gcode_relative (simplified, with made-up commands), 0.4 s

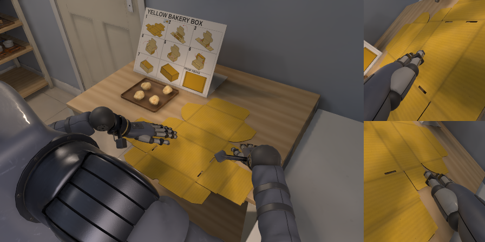R 514 -245 795, -2 5 -100, 90 43 1, 29, tips 55 104 74, 27 143 97, 4 153 102, -18 145 97, -39 122 87. L 441 76 786, 6 -4 -100, -88 47 -8, 30, tips 55 -104 74, 27 -144 97, 4 -153 102, -17 -145 97, -40 -122 87. Base. Camera -24 -417 1500, 60 45 -66, 56 -82 -5

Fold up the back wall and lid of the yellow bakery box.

T1 G91 G1 X51.2 Y-24.4 Z-17.2 A3.4 B-9.9 C11.5 S28.8
T2 G91 G1 X-10.1 Y-55.2 Z-22.7 A-3.3 B-11.5 C-9.2 S29.5
